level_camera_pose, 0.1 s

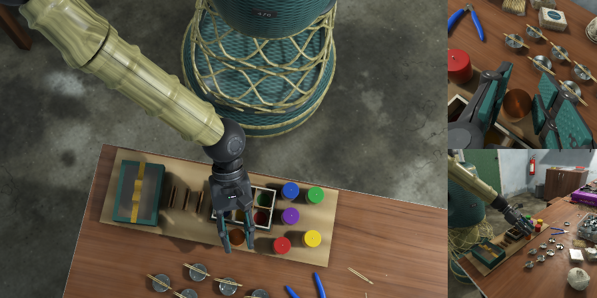R 31 1166 95, 13 63 -77, -99 0 -17, 36. Camera 1236, 0 97 24, 100 0 0
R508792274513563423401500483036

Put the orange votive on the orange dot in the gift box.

R508792274513562423401500483032
